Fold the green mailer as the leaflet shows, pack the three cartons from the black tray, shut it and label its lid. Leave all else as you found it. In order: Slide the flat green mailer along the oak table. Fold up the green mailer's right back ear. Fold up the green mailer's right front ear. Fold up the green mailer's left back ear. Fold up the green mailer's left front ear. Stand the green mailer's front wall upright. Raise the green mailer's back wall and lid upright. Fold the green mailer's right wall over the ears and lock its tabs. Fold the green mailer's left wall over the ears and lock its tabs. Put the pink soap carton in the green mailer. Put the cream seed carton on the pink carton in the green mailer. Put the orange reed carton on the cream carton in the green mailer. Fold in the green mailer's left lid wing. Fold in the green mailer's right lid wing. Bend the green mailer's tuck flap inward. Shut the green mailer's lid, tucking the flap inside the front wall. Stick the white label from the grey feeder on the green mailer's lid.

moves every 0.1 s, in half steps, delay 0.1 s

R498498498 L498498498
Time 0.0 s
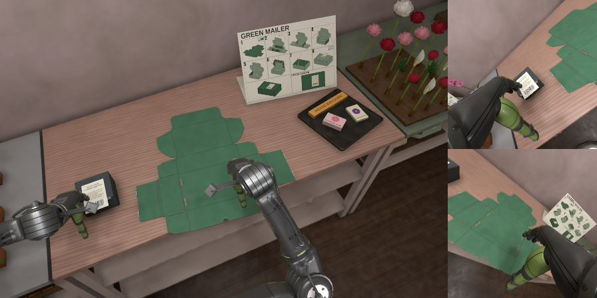C554 R498700361500600500473500596096t515488623i521606624m504606625r487607622l472604602e539702293 L388704344500600501526501403096t515512623i521394624m504394625r487393622l472396602e322672299

R498494498e500496498 L498494498
R498484498e500486498 L498486498e502486502
R498472498e500474498 L500474498e502474502
R498460498e502462498 L500462498e502464502
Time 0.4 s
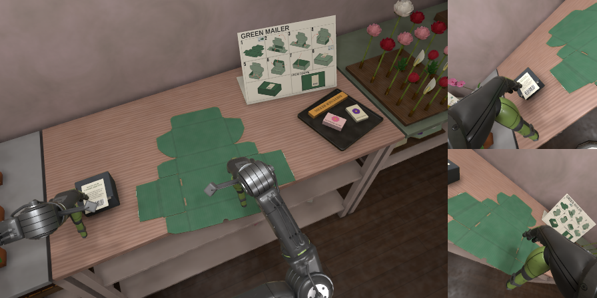C554 R498697361499600500473500596096t515488623i521606624m504606625r487607622l472604602e538700293 L388701344500600501526501403096t515512623i521394624m504394625r487393622l472396602e322669299

R498450498e498460506 L498452498e502456500
R498442500e491464519 L498444498e504450498
R498450500e493466515 L498450498e504456500
R498454498e498462504 L498456498e502460502
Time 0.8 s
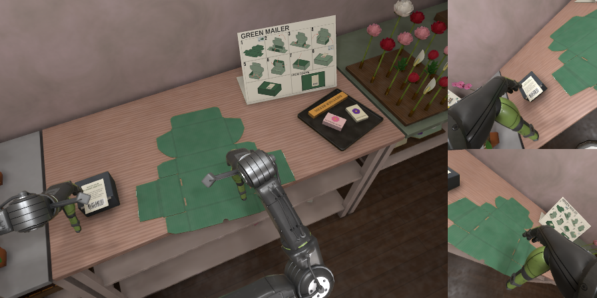C554 R498686361499600500473500596096t515488623i521606624m504606625r487607622l472604602e537692296 L388690344500600501526501403096t515512623i521394624m504394625r487393622l472396602e322659299

R498458498e502458496 L498460498e502460502
R498456498e502458496 L498458498e502458500
R500460496e502460496 L498460496e502462502
R500460496e502460494 L498460496e502462502
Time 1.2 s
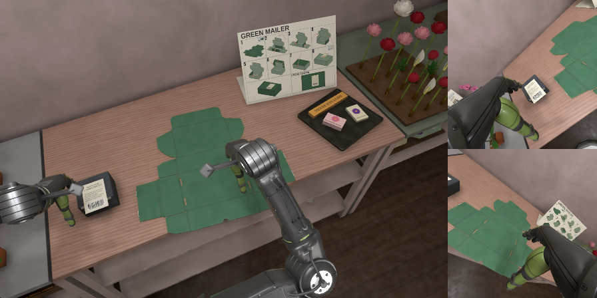C554 R498678361500600500473500596096t515488623i521606624m504606625r487607622l472604602e537683296 L388681344500600501526501403096t515512623i521394624m504394625r487393622l472396602e322651299

R498458498e502458496 L500460498e502460502
R498454498e500458500 L498458498e502458500
R498456498e502458498 L498460498e502460500
R498462498e504462494 L498464496e502464502
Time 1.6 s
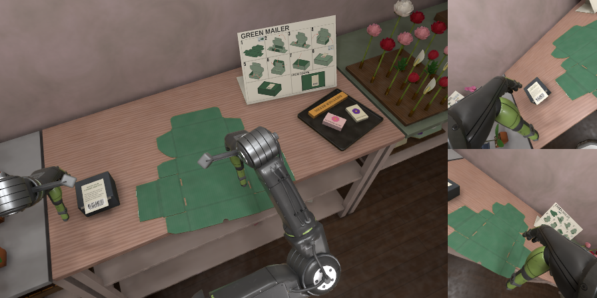C554 R498668361500600500473500596096t515488623i521606624m504606625r487607622l472604602e537674296 L388672344500600501526501403096t515512623i521394624m504394625r487393622l472396602e322642299

R498462496e502462496 L500462496e502462502
R498460496e502458496 L500458496e502460502
R498464498e507452483 L498466498e500464502
R498476498e508458477 L498478498e500474502
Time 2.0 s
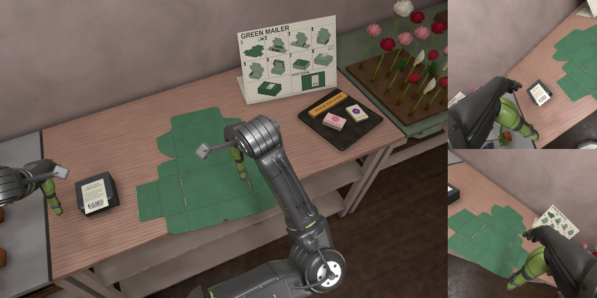C554 R498661361500600500473500596096t515488623i521606624m504606625r487607622l472604602e538665294 L388664344500600501526501403096t515512623i521394624m504394625r487393622l472396602e322633299

Le500488502
hold
hold
hold
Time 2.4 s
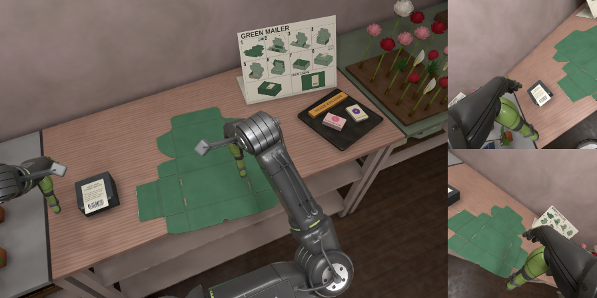C554 R498661361500600500473500596096t515488623i521606624m504606625r487607622l472604602e539661292 L388664344500600501526501403096t515512623i521394624m504394625r487393622l472396602e322632299

hold
hold
B500497500
B500491501
B500485502
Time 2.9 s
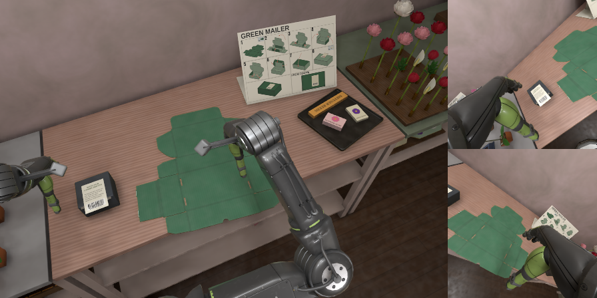C554 R498660361500600500473500596096t515488623i521606624m504606625r487607622l472604602e540661293 L389664344500600501526501403096t515512623i521394624m504394625r487393622l472396602e323632300

B500479502
B500474502
R504498498 B500469503
B500465503
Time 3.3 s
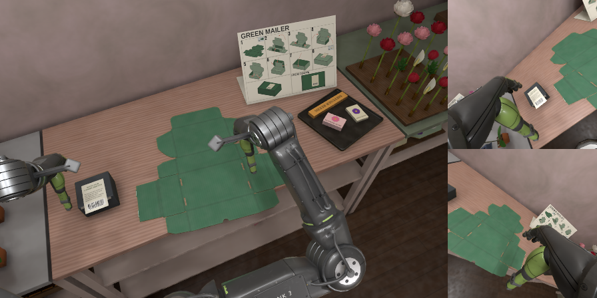C554 R507660365500600500472500596096t515488623i521606624m504606625r487607622l472604602e551661296 L398664347500600501526501404096t515512623i521394624m504394625r487393622l472396602e334632302

B500460504
B500455504
B500451505
B500449505
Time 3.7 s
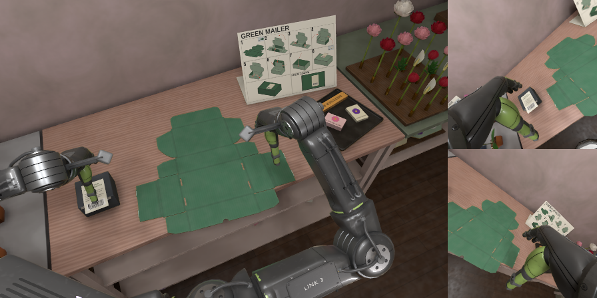C554 R523660370500600500471500596096t515488623i521606624m504606625r487607622l472604602e568661303 L414664352500600501528501404096t515512623i521394624m504394625r487393622l472396602e351632306

B500447505
B500444505
B501441505
B501441505
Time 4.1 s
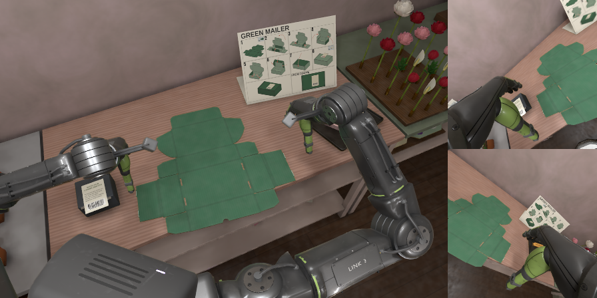C554 R547660380500600500470500595096t515488623i521606624m504606625r487607622l472604602e591661312 L438664359500600501529501404096t515512623i521394624m504394625r487393622l472396602e374632312

B500440506
B500441506
B500441506
B500443505
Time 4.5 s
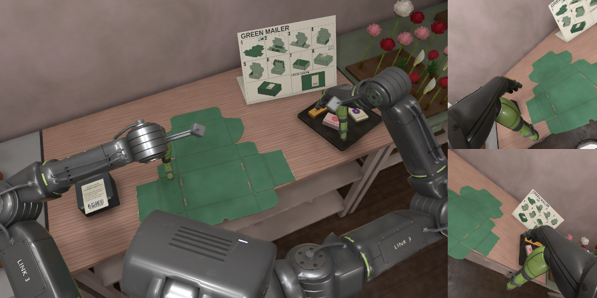C554 R568660388500600500468500595096t515488623i521606624m504606625r487607622l472604602e615661323 L459664366500600501531501405096t515512623i521394624m504394625r487393622l472396602e398632318

B500443505
B500446505
B500449505
B500452505
